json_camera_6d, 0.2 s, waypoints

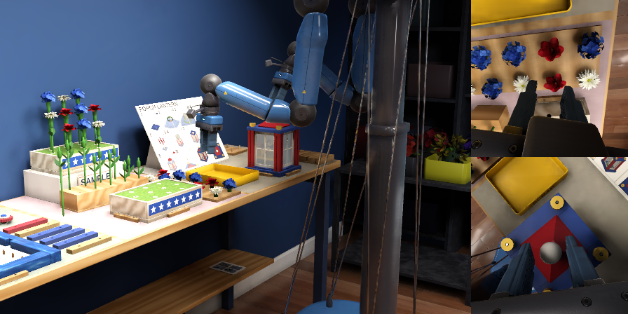R 152 -213 2514, -40 92 1, -42 -19 89, 42. L -96 -26 2208, -6 98 21, 60 21 -77, 33. Base. Camera 1425, 0 -98 -21
{"right": {"position": [0.152, -0.213, 2.514], "rotation": [-0.817, -0.354, -0.456, -0.416, -0.187, 0.890], "gripper": 0.042}, "left": {"position": [-0.096, -0.026, 2.208], "rotation": [0.799, -0.079, 0.597, 0.599, 0.206, -0.774], "gripper": 0.033}, "base": [0.000, 0.000, 0.000]}

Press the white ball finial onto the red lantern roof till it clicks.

{"right": {"position": [0.149, -0.245, 2.514], "rotation": [-0.765, -0.459, -0.452, -0.416, -0.183, 0.891], "gripper": 0.042}, "left": {"position": [-0.096, -0.026, 2.208], "rotation": [0.799, -0.079, 0.597, 0.599, 0.206, -0.774], "gripper": 0.033}, "base": [0.000, 0.000, 0.000]}
